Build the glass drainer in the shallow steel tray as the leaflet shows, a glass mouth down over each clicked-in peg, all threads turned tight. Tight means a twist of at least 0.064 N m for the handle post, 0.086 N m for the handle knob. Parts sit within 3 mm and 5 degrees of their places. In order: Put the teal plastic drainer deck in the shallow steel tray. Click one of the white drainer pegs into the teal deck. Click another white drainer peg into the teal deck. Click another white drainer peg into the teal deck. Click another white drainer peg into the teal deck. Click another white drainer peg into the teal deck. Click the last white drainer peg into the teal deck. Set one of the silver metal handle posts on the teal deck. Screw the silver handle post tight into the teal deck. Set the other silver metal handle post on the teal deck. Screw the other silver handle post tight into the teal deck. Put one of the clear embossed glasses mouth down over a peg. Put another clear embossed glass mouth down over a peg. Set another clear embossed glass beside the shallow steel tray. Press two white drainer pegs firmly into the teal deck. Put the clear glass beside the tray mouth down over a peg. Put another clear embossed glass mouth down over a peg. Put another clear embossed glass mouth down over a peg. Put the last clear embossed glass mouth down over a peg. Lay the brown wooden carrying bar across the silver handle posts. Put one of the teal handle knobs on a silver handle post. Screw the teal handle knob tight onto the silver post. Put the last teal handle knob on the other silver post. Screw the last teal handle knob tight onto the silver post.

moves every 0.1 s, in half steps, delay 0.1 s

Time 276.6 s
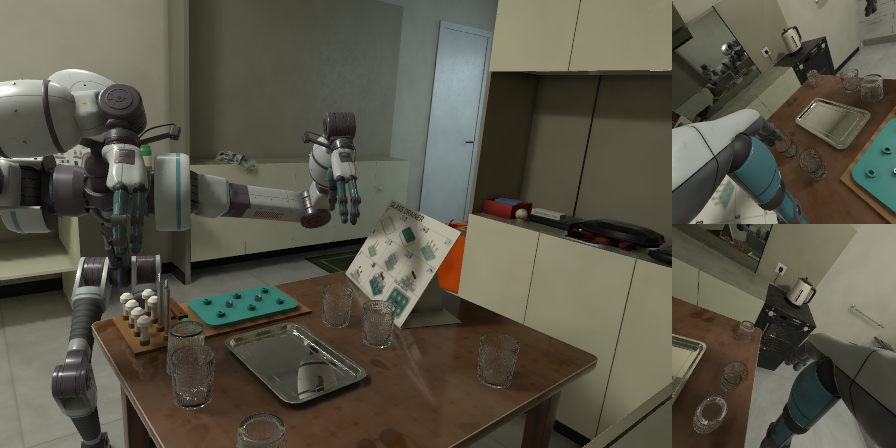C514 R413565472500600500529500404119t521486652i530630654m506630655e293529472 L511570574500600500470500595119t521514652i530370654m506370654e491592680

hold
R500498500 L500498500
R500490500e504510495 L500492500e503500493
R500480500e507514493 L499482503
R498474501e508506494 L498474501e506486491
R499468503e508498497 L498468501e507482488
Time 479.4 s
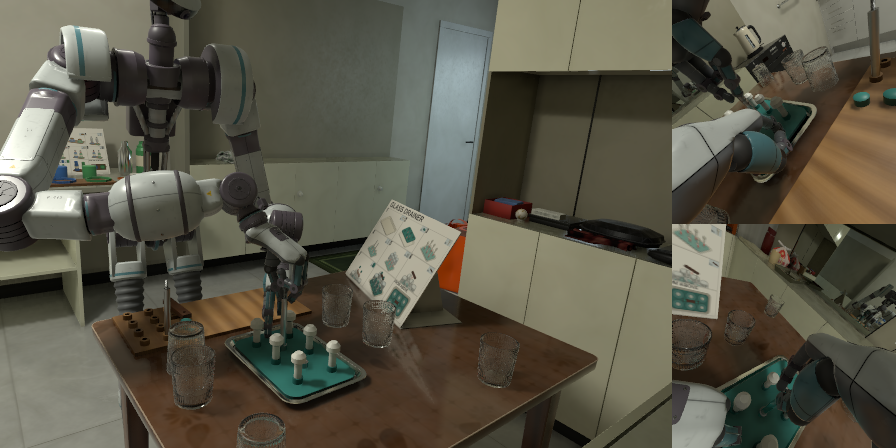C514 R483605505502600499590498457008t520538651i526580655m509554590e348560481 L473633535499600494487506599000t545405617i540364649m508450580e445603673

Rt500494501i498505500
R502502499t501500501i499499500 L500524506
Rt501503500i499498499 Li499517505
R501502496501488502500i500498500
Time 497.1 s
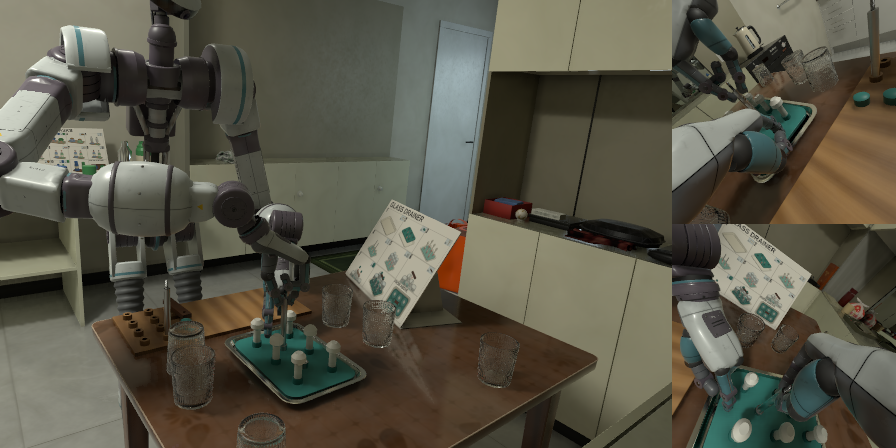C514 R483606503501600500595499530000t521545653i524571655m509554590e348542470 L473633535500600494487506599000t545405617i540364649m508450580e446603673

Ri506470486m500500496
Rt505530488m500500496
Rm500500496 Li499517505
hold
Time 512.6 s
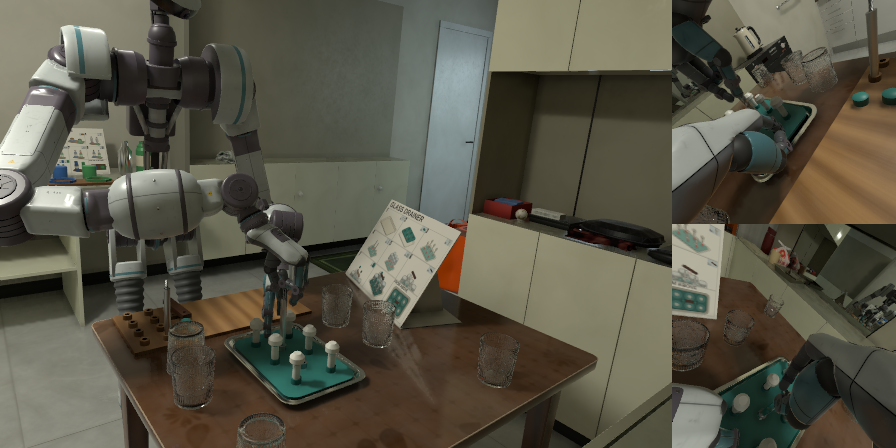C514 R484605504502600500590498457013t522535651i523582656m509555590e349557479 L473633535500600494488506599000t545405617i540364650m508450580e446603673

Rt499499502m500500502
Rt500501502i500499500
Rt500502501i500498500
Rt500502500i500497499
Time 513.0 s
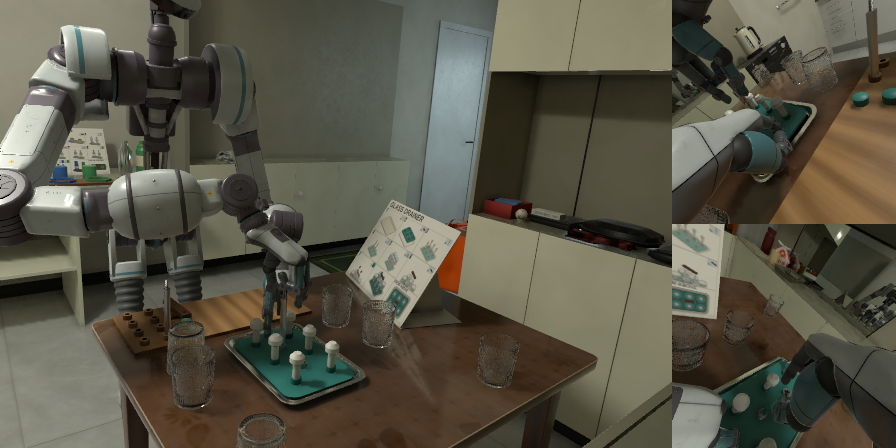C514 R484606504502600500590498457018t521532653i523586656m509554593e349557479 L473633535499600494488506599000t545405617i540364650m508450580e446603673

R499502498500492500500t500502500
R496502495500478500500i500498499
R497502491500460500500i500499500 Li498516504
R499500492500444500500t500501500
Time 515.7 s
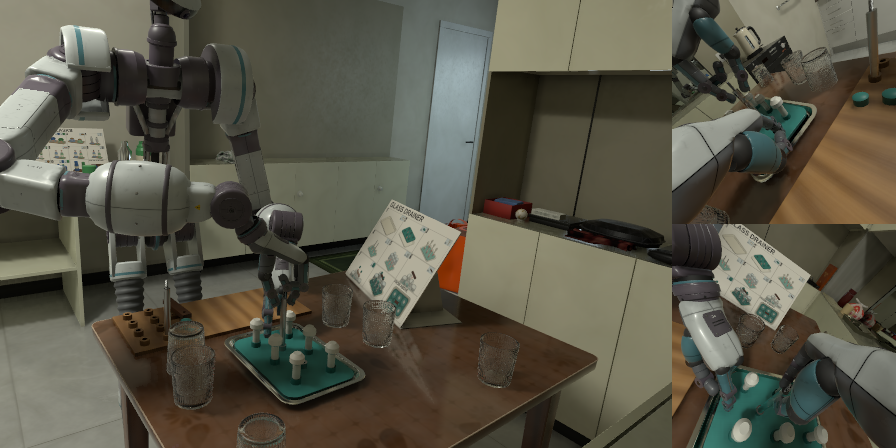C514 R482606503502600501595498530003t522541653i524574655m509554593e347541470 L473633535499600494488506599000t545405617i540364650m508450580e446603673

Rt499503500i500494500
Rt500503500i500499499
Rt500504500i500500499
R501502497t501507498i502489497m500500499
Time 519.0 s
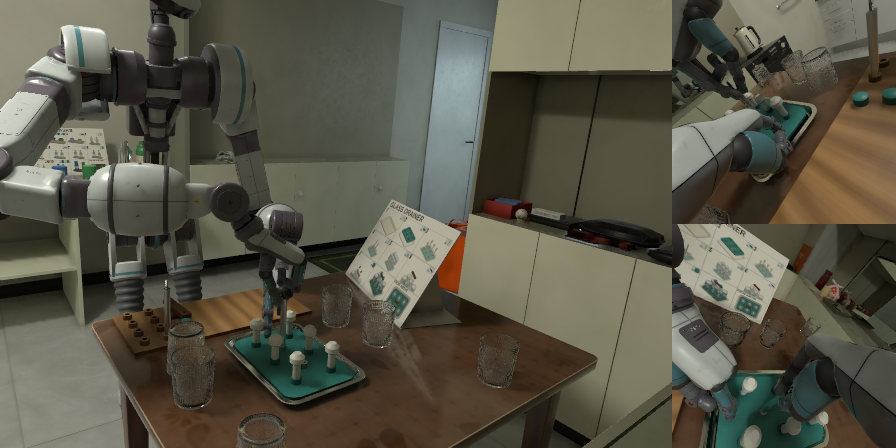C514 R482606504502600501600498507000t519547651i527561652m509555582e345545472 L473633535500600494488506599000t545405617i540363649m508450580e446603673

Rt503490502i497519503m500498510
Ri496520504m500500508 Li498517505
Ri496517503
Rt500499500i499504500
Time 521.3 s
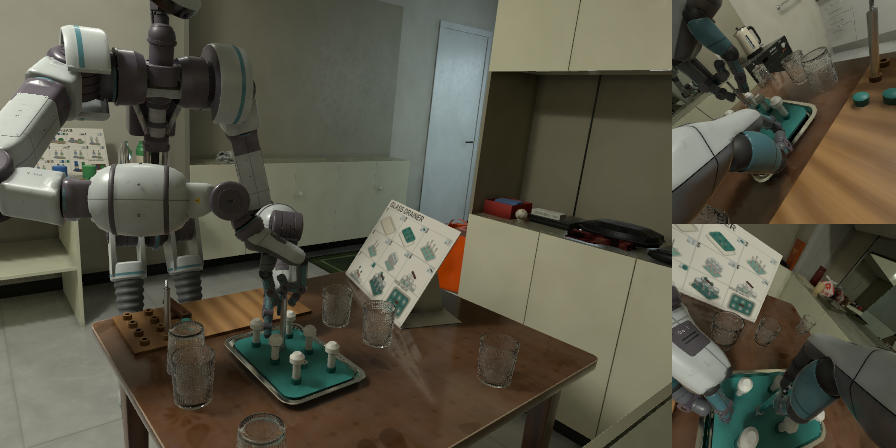C514 R482606502502600501600498501003t522542653i524576655m509554593e345545472 L473633535500600494488506599000t545405617i540364649m508450580e446603673

Rt499499500i500496500
Rt500504499i500496499 Li499517505
Rt501515495i502486495m500500497 Li499516505
Rt503525491i504477491m500499496
Rt503527489i504476489 Li499515504
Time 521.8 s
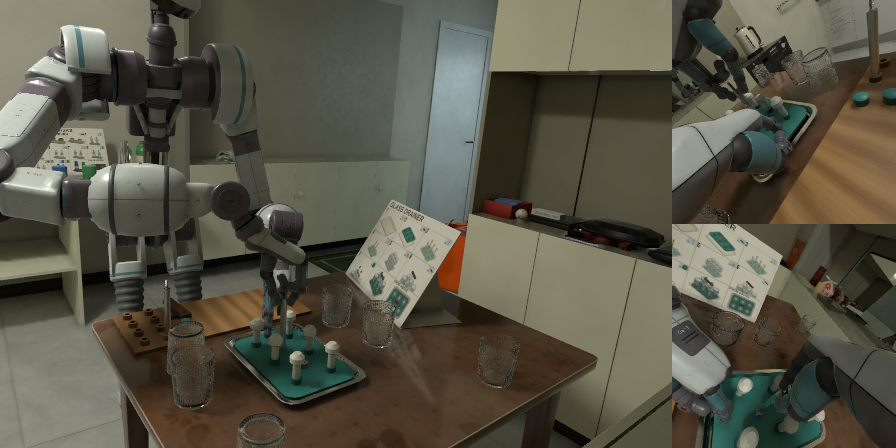C514 R482606502502600501600498501000t521544653i524572654m509554590e345546472 L473633535500600494488506599000t545405617i540364650m508450580e446603673

Rt504527490i505475490m500500496 Li499514504
Rm500500496
Rm500500496 Li499515504
Rt504526490m500500496
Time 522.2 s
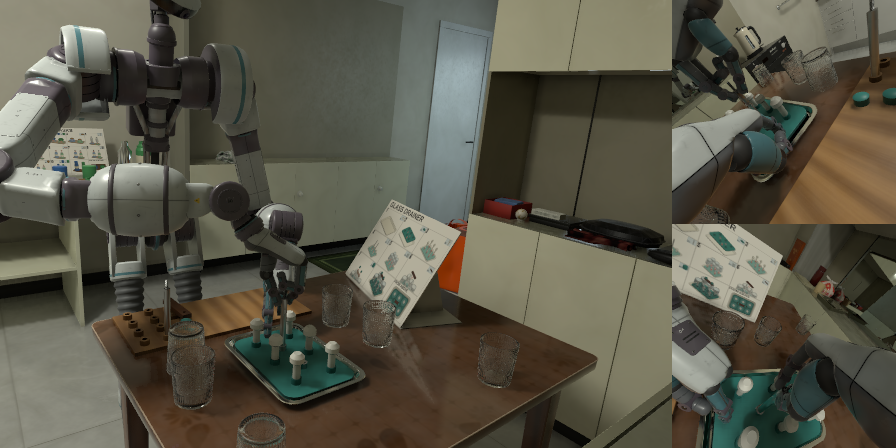C514 R481606503502600501600498501000t519548652i533561651m509554586e344546472 L473633535500600494488506599000t545405617i540363650m508450580e446603673

Rt505524490m500500496 Li499516504
Rt505522491i497493496m500500496
R509498495500502500500m500500497
R509498495500504500500i498492496m500501497 Li500517505
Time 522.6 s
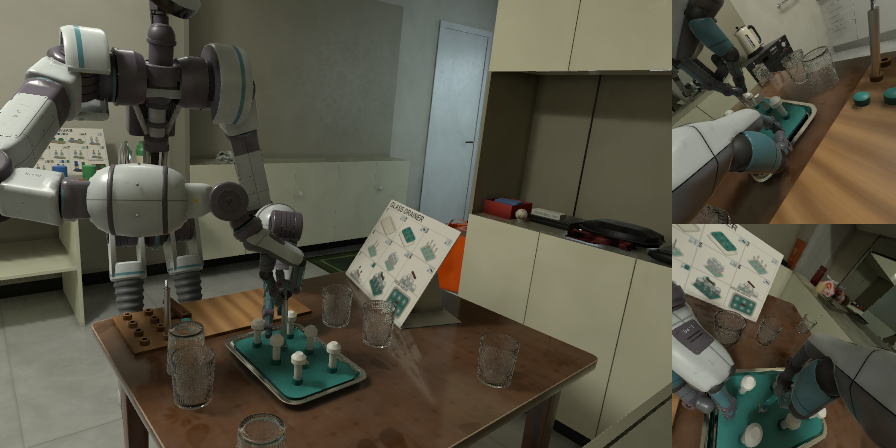C514 R481606503501600501600499501000t516551651i529556649m509554581e344546472 L473633535500600494487506599000t545405617i539362649m508450580e445603673

R507496491500506500500t508522491i500490495 L498524507
R507496489499508498500m500502499 Li500518505
R507498491499508498500m500501499 Li500519505
R507498491500506500500
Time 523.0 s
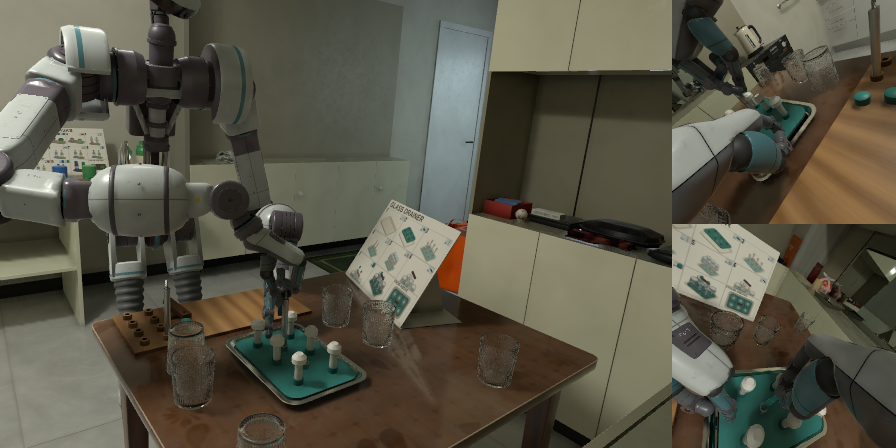C514 R481606503502600501600498496000t516551651i529554648m509556579e344547473 L473633535500600494487506599000t545405617i539362649m508450580e445603673

R508498493500506500500 Li501520506
R508498493500508500500
R508498493500508500500t509522492
R508498493497506499500 Li500521506
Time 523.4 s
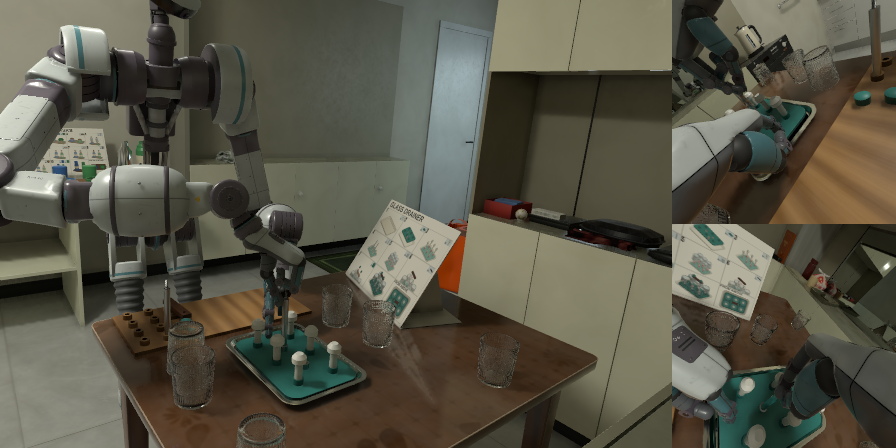C514 R481606503501600501600499491000t515552650i529552647m509556578e344548473 L473633535500600494487506599000t545405617i540362649m508450580e445603673

R508498493497506499500i499494497
R509500495500506500500 Li501522506
Rt509520492
R508500499500502500500i498497499
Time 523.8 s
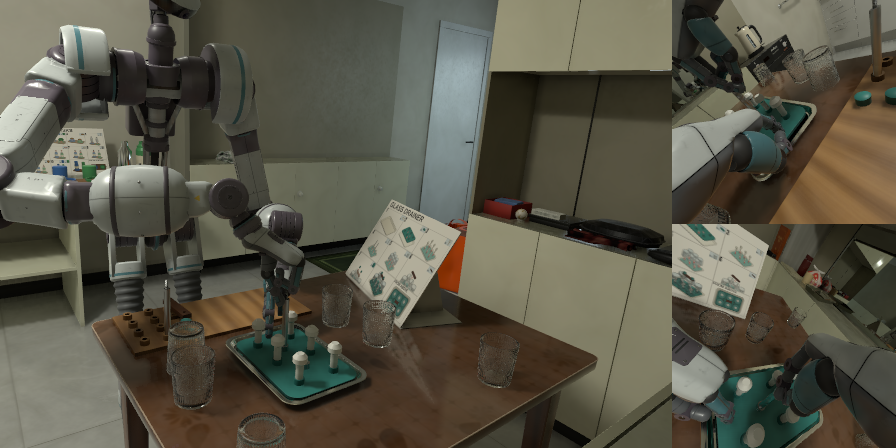C514 R481606502501600500599499488000t515557649i531550647m509556578e344549474 L474633535500600494486506599000t545405617i539363649m508450580e445603673

Ri498498499 Li501522506
Ri499496498
R503502497500500500500i501494497
Li501523506
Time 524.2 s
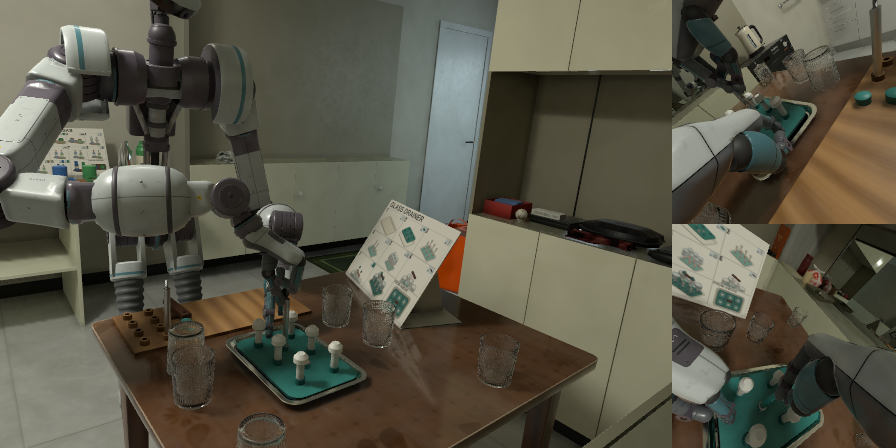C514 R481606503501600499599499488000t513558649i529550647m509556578e344549474 L474633535500600494486506599000t545405617i540363649m508450580e445603673

hold
hold
hold
R501502497500500500500 Li500523506
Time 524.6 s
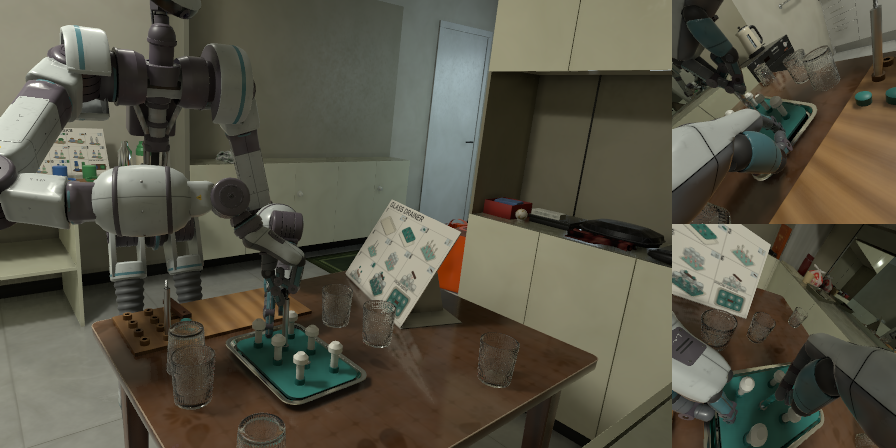C514 R481606504501600499599499488000t511558649i528550647m509556578e345549474 L474633535500600494486506599000t545405617i540363649m508450580e445603673

hold
hold
Rt512516493
R502502499500500500500t512517493i502494497
Rt511516493
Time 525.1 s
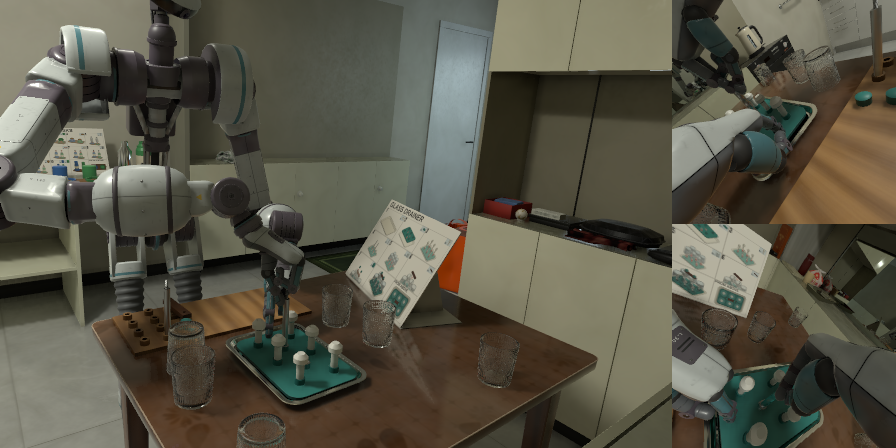C514 R481606504500600498599499488000t511559648i528550647m509556578e345549474 L474633535500600493486507599000t545405617i540364650m508450580e445603673

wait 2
L496524506
Rt510512495i503499499m500500501
Rt507497500i501513504m500501504
Rt505480504i500523507m500499511
Rt501473505i496531508m500499508 L496524506i500522505
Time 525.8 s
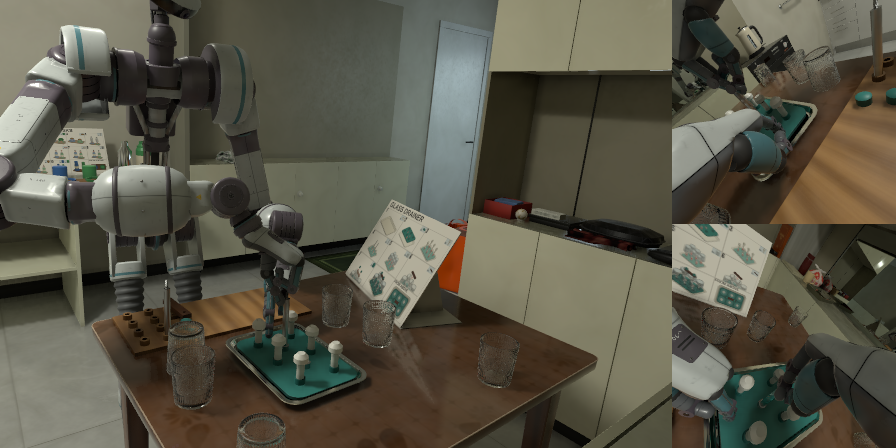C514 R480606503500600498599499488000t513558647i530553648m509556581e344549474 L474633535500600493486507599000t545405617i540365650m508450580e445603673

Rt502475505i496533508m499500508 L496522506
Rt505487502i493533505m499500506
R503502490i493524502 Li500521505
Rt504499500i496508500
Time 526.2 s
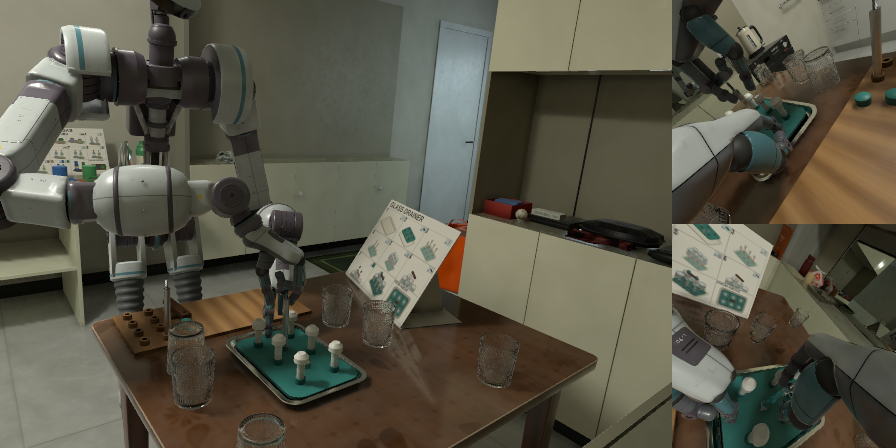C514 R481606504501600498599499488019t517532653i524589656m508555592e345549474 L474633535500600494486506599000t545405617i541366650m508450580e445603673

Ri501494500 Li500519504
Ri502490500
Rt501500501i502492500 Li500518504
hold
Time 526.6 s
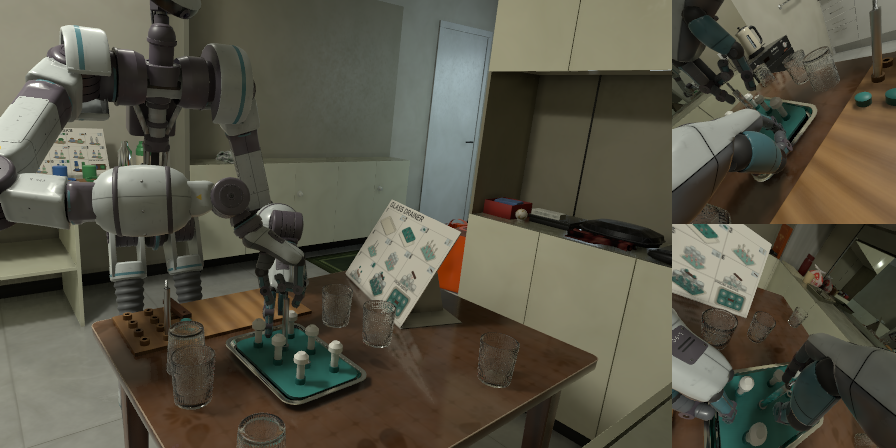C514 R481606504501600498599499488018t520532653i523587656m508555593e344549474 L474633535500600494487506599000t545405617i541366650m508450580e445603673

Ri500498499
R503500497502500499500t501498500i499502499
R507498491504502499500 Li499518505
R509496488504502499500i499502500 L496522506i499517505
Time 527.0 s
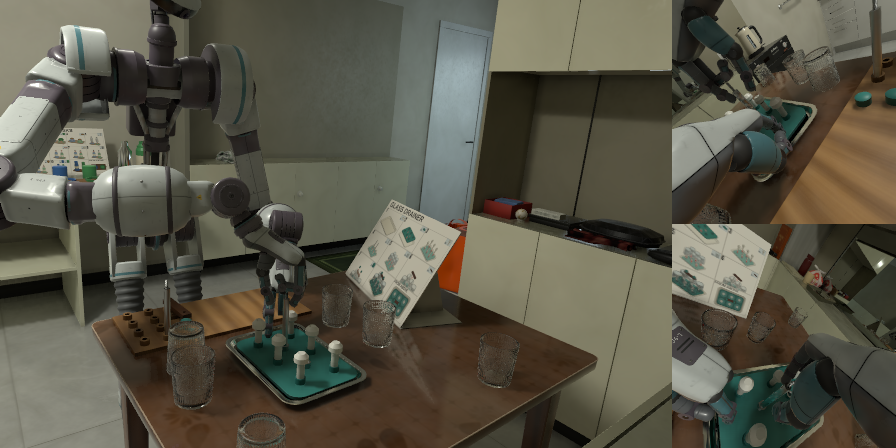C514 R481606503501600499599499488019t521531653i523586655m508555593e345549474 L473633535500600494487506599000t545405617i540366650m508450580e445603673

R506498494i499501500
R506490498 L498512505i500516505
R506472498 L498496505
R508454497 L497472503i500515504
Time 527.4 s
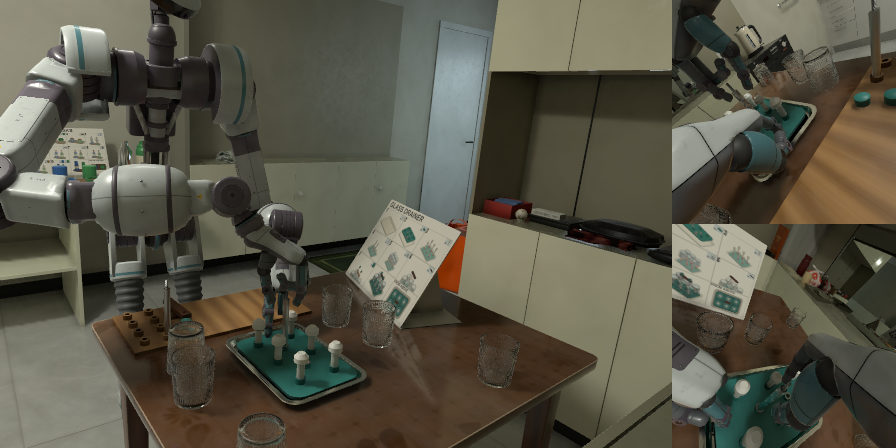C514 R483603502502600500599499487020t521530653i523587655m508555593e345548473 L473631535500600496487504599000t545405617i541371652m508450580e446603672

R508444497 L499450503
R508448497 L502436499i499497499
R506460500 L501438497i500489497
R503478501e506484494 L499450498i500487497
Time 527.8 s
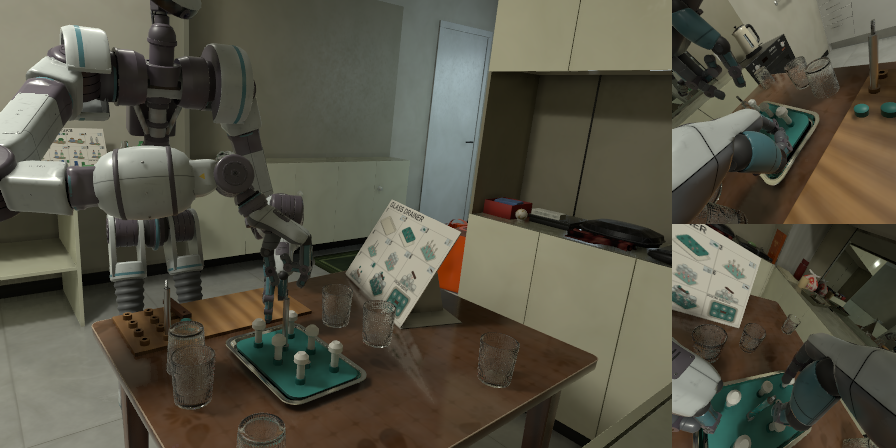C514 R484592501502600500599498487020t521530653i523587655m508555593e347543471 L473620536500600499488501599000t545405617i540376653m508450580e451603668

L500464500i501488496
L500480500
L500492500
hold
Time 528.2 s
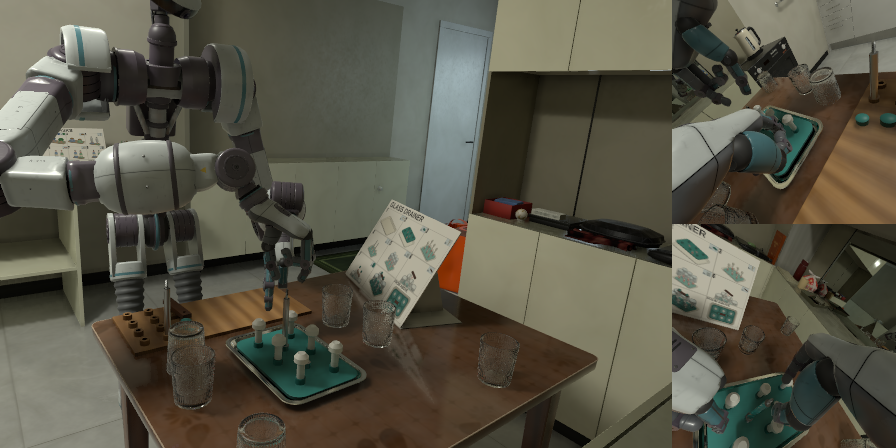C514 R484590501501600500599499487020t521530653i523587655m508555593e348542471 L473614536500600500488500599000t545405617i541364650m508450580e453603665

hold
hold
R500502500
hold
L498504501
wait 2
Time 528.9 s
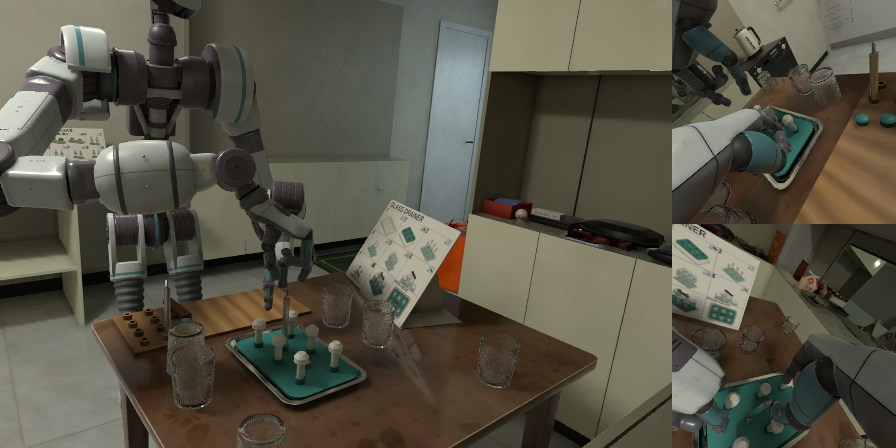C514 R484590501501600500599499487020t521530653i523587655m508555593e348542471 L473614536500600500488500599000t545405617i541364649m508450580e453603666

hold
Rt506502501i499505501m500499501
Rt534516498i499524500m499503521
Rt559541483i504556490m498534554
Rt558564462i507572475m497598553
Rt527574447i510560469m499621516
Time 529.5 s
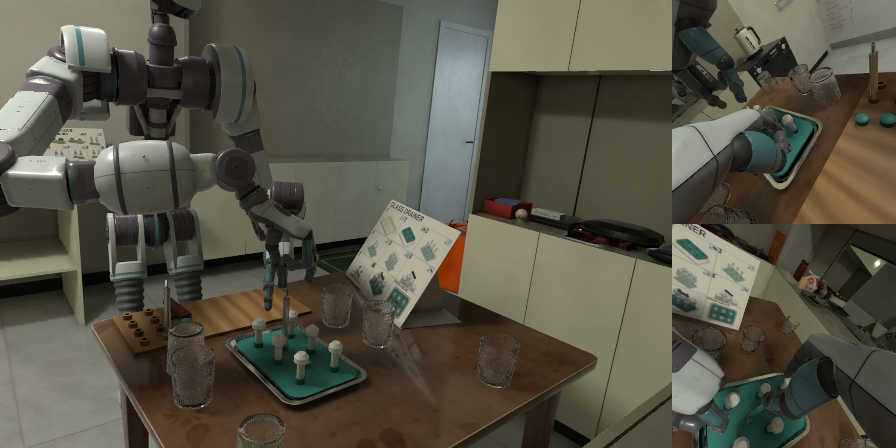C514 R484590501501600500599499487023t569555646i524627652m507570635e348542471 L473614536500600500488500599000t545405617i541364649m508450580e453603666

Rt495561452i511534476m500599477
Rt482536472i509514487
Rt493511490i505503497m501513488
Rt495497506i503491508m500478515
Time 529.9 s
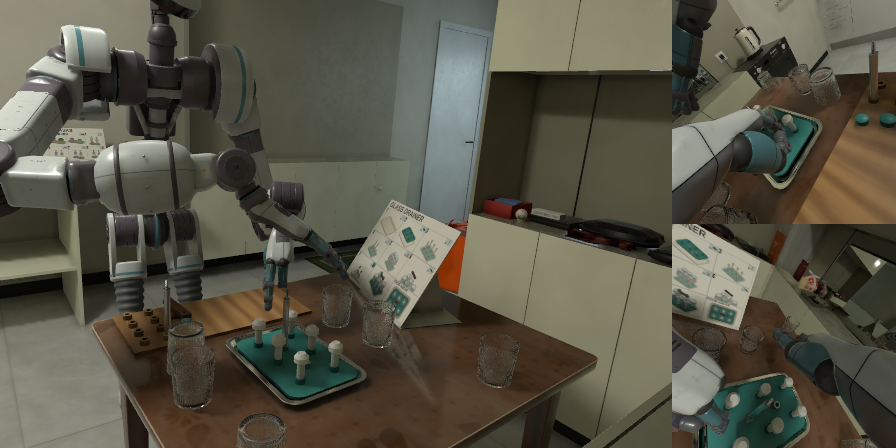C514 R484590501501600500599499487035t577625592i536675623m506687628e348542471 L473614536500600500488500599000t545405617i541364649m508450580e453603666

Rt492486517i503480517m500408525
Rt480479521i503474519m501370482
Rt472477518i502472517m501395437
Rt477486508m501453435
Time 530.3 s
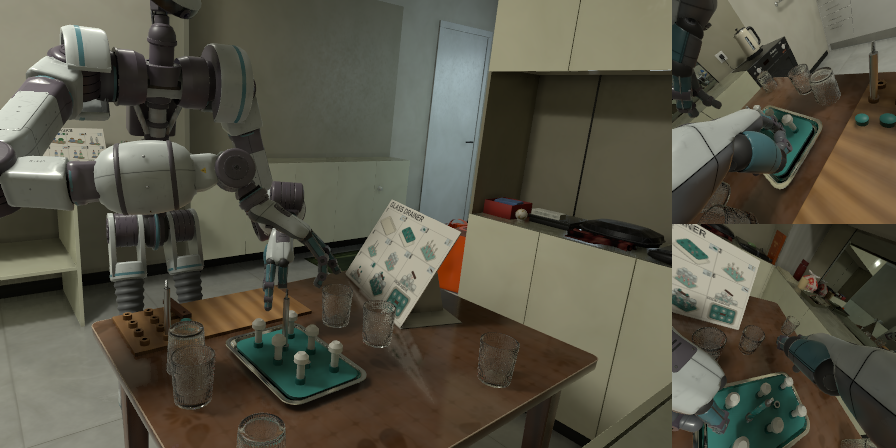C514 R484591501501600500599499487000t563609612i540652641m507571636e348542471 L473614536500600500488500599000t545405617i541364649m508450580e453603666

Rt486494501i500489506
Rt497497501m500499491
Rt500496501m500501493
Lt500502503i499500501
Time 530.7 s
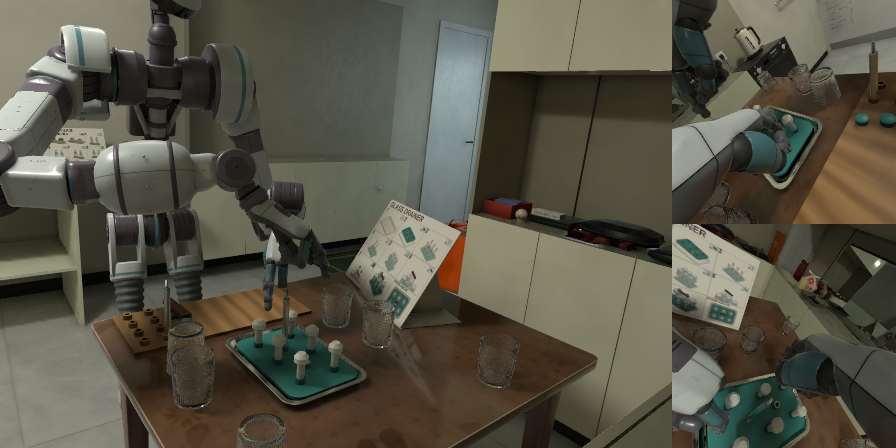C514 R484591501501600500599499487000t545599616i540637649m507549585e348542471 L473614536500600500488500599000t545405617i541364649m508450580e453603666

Lt498518519i494502502m500499502
Rt499499500 Lt491556537i489504503m501498506
Lt485589534i486506503m501498509
Lt483580518
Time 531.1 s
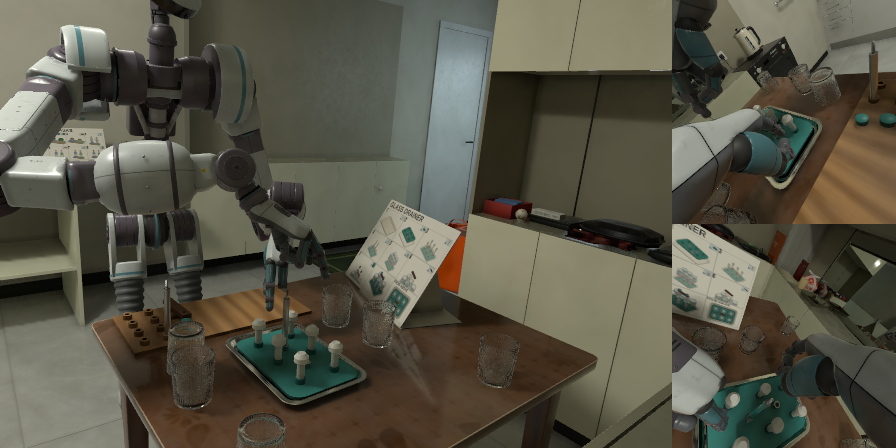C514 R484591501501600500599499487000t544596617i540636650m507550580e348542471 L473614536500600500488500599010t540437646i532365652m508449584e453603666

Lt485555500i492504501m500498506
Lt490529494m500497505
hold
hold
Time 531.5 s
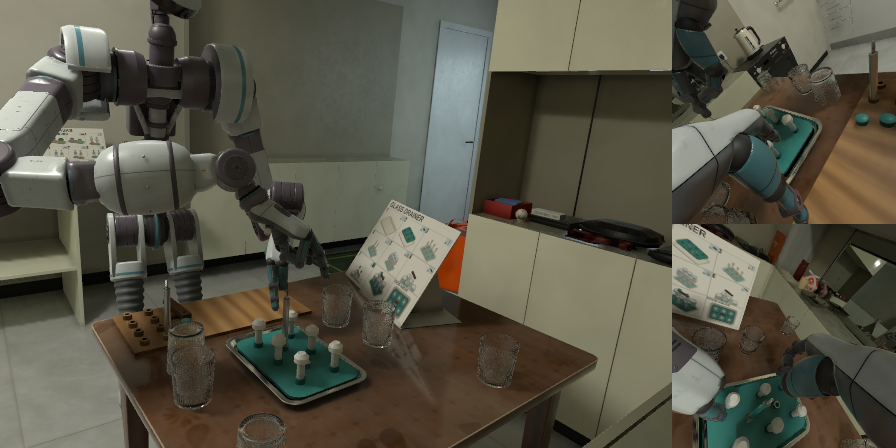C514 R484591501501600500599499487000t544596617i540636650m507550580e348542471 L473614536500600500488500599080t523510653i522371653m509446592e453603666

R495512480500490500500 L500476500t499495501i499503501e502502489
R490526459500478500500 L499452498t500490501i500506501e511504477
R481540435500466500500 L502428493t500489501i500509501e524504460
R474550420500458500500 L504416486t500490500i500510500
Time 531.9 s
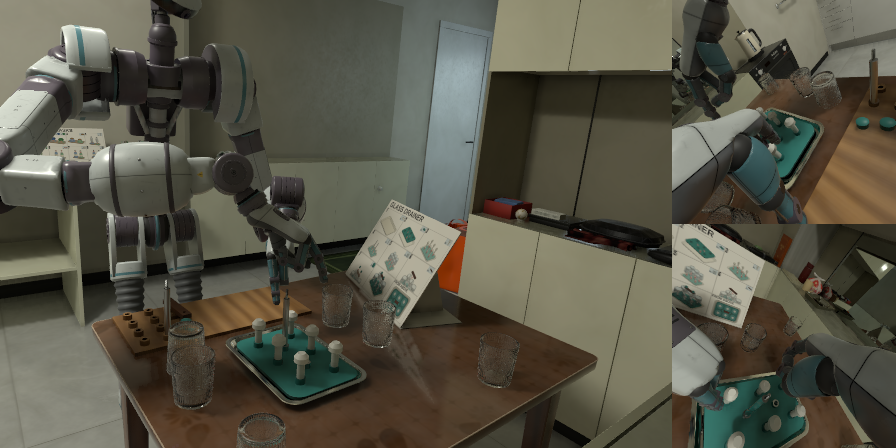C514 R483594496501600500600499498000t544596617i540636650m507550580e344540469 L473608536500600500488500599073t522505654i522377655m509445593e456604661

R475552411500456500500 L508410469t500490500i500509500
R474556409500454500500 L512418451t500490500i500510500
R474558409501452502500 L518432432t500489500i500510500
R474556409501452502500 L523448420501498502500t500489500i500511500
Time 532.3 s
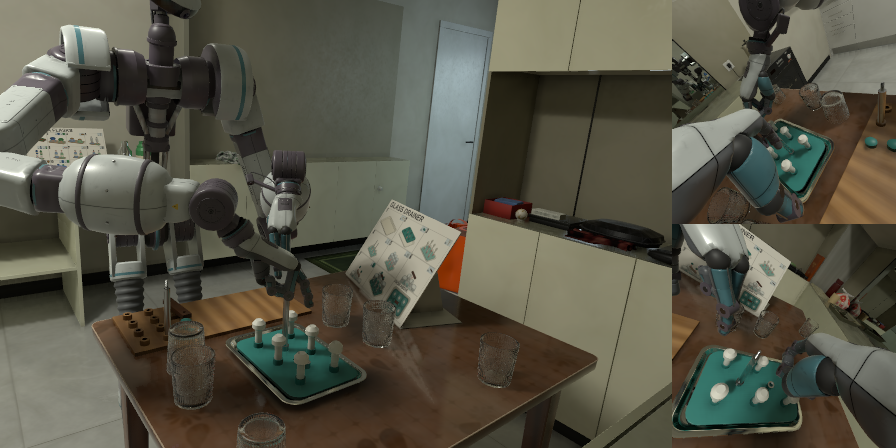C514 R477606478501600500595499532000t544596617i540636650m507550580e341538468 L475589528500600500488500599055t522493653i522390655m509445593e466604641

R479556423500454500500 L526460410t500490500i500511500e530488387
R482560438500460500500 L526470410t500491500i500511500e523486396
R489570457498474501500 L522482418t500491500i500511500
R493580473 L518498432t500491500i501511500
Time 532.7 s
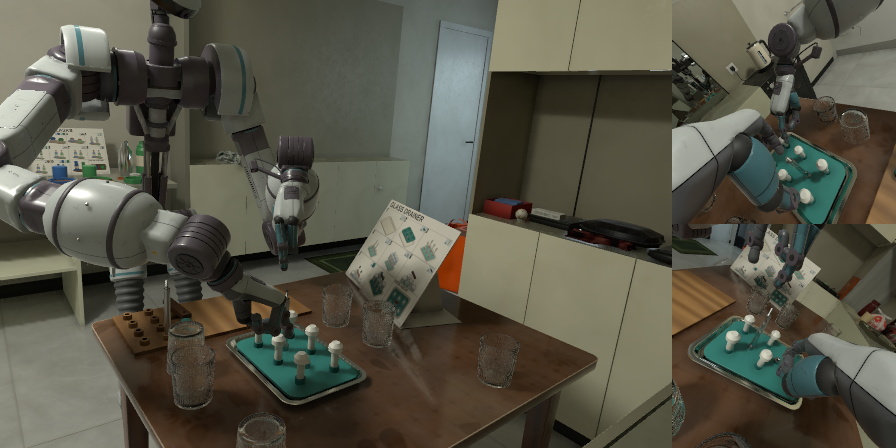C514 R472618462501600501580499560000t544596617i540636650m507550580e348543472 L480581510500600501487499599036t522481653i522404655m509445593e472600619

R496568489 L514520455t500491500i501511500
R499548496 L508540476t500490500i500505500
R501524502 L504546492t500497500i500505500
L500540500t500496500
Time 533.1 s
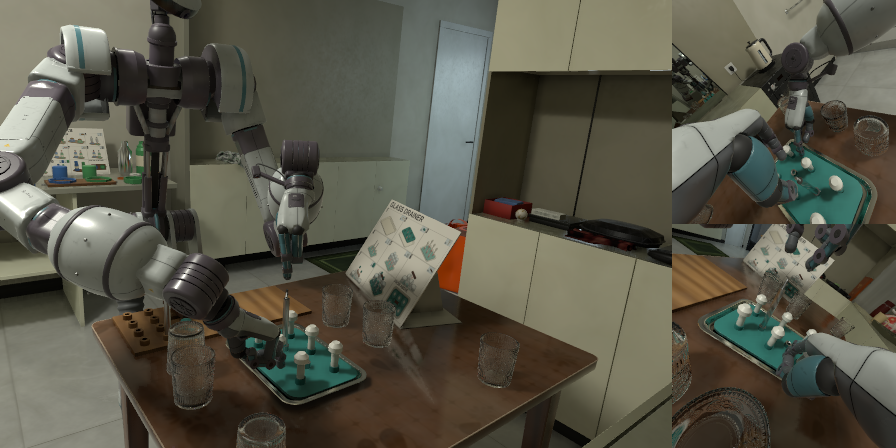C514 R472631460500600500579499561000t544596617i540636650m507550580e351549475 L482586501500600501487499599019t521470654i523415655m509445593e471601617

L499524503t500498499
Lt500490498i501509498m500501497
L500502500t500498500i500501500m500501500
Lt501495499i501506499m500500499
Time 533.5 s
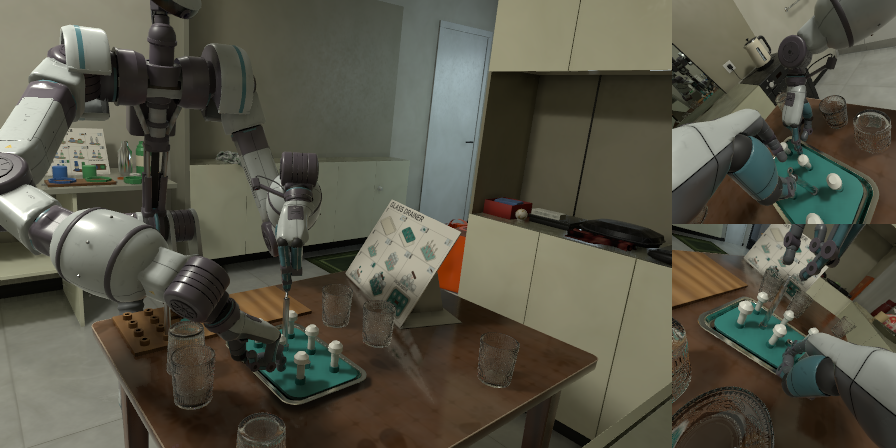C514 R472631460500600500579500561000t544596617i540636650m507550580e351548475 L482590501500600500487500599010t521464652i523421654m509446592e470601619

Lt500503501i500496501m500500501
Li500497501
L500498500i499496501m500500501
R498498501
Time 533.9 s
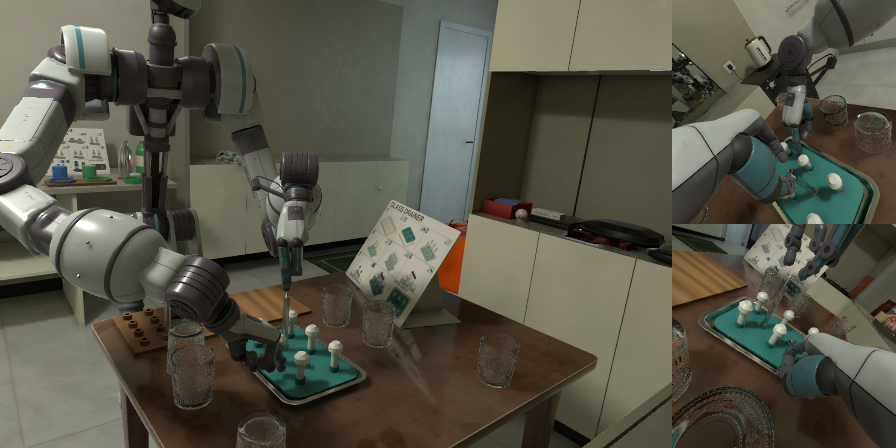C514 R472631460500600500579500561000t544596617i540636650m507550580e351549475 L482591501500600500487500599013t521466653i523418655m509446593e470601619

hold
hold
hold
R502502499
R502514499
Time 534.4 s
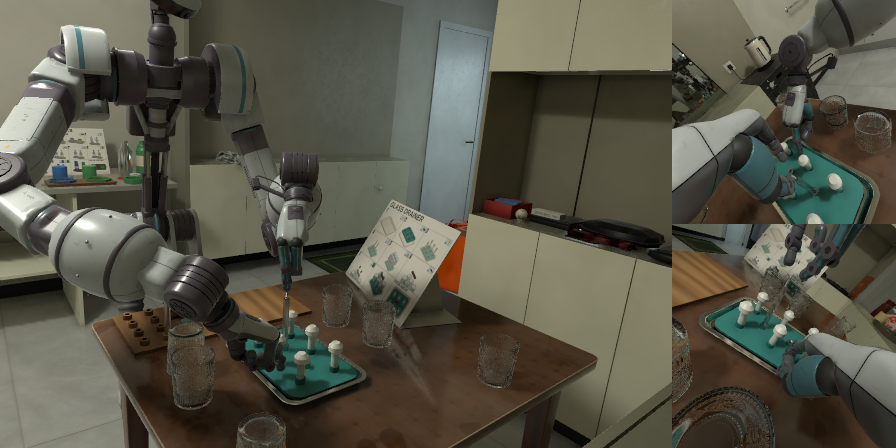C514 R471631460500600500579500561000t544596617i540636650m507550580e351548474 L482590501500600500487500599014t521466653i523418655m509446593e470601619

R502528499
R502528499
R502516499
R501514502
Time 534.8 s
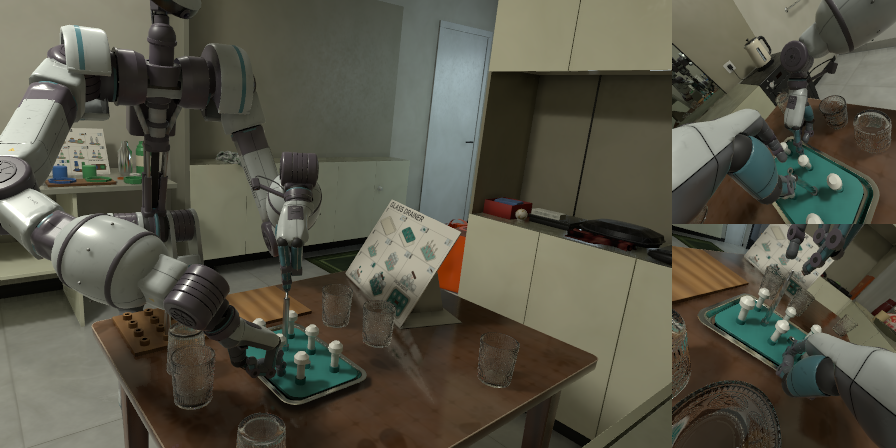C514 R472635460501600501579499561000t544596617i541637649m507550580e352551476 L482590501500600500487500599014t521466653i523418655m509446593e470601619

Ri499498501
R503512501i499498501
Ri499498501
Ri498497501 L504502499
